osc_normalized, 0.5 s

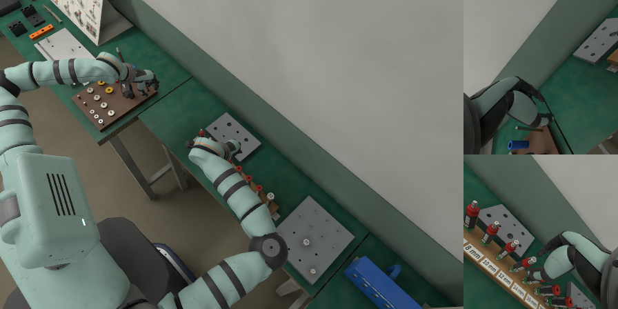R 552 9 926, 1 1 -100, 100 0 1, 16, tips 12 19 105, 12 60 105, 5 36 62. L 521 378 952, 0 0 -100, -100 1 0, 17, tips 13 -19 104, 13 -60 106, 5 -37 62. Base. Camera 245 -326 1836, 31 33 -89, 72 -69 0

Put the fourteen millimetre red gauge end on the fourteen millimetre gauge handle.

[-0.073, -0.613, 0.086, 0.000, 0.000, 0.000, 0.58, 0.000, 0.000, 0.000, 0.000, 0.000, 0.000, 0.000, 0.000, 0.000, 0.000, -0.003, 0.001, 0.000, 0.000, 0.000, 0.57, 0.000, 0.000, 0.000, 0.000, 0.000, 0.000, 0.000, 0.000, 0.000, 0.000, 0.000, 0.000]
